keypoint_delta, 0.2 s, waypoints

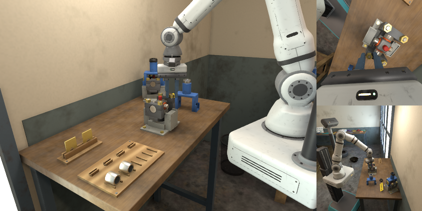R 50 275 845, 0 100 0, -100 0 -4, 24. Base. Camera 407, -1 36 93, 100 2 0

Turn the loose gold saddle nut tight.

R500500500474500507526500493 B500500500
